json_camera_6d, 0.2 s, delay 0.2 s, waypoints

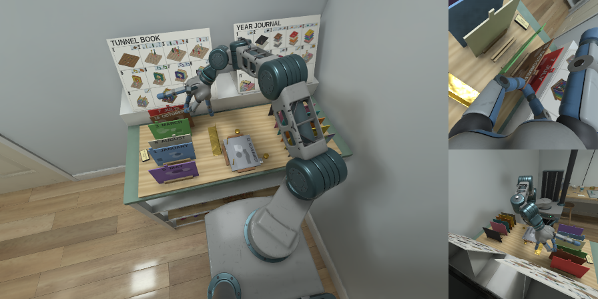R -164 -180 792, -58 54 61, -22 -83 52, 0, tips 0 -8 157, 123 0 139, 0 9 157, -123 0 139. Base. Head -10 58. Camera 738, 0 -53 -85
{"arm": {"position": [-0.164, -0.180, 0.792], "rotation": [-0.787, -0.164, -0.595, -0.220, -0.826, 0.519], "gripper": 0.000, "thumb": [0.000, -0.008, 0.157], "index": [0.123, 0.000, 0.139], "middle": [0.000, 0.009, 0.157], "ring": [-0.123, 0.000, 0.139]}, "base": [0.000, 0.000, 0.000], "head": [-0.173, 1.013]}

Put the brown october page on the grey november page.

{"arm": {"position": [-0.084, -0.218, 0.769], "rotation": [-0.787, -0.177, -0.591, -0.211, -0.823, 0.528], "gripper": 0.000, "thumb": [0.000, 0.014, 0.141], "index": [0.112, 0.000, 0.148], "middle": [0.000, -0.025, 0.131], "ring": [-0.111, 0.000, 0.148]}, "base": [0.000, 0.000, 0.000], "head": [-0.173, 1.013]}
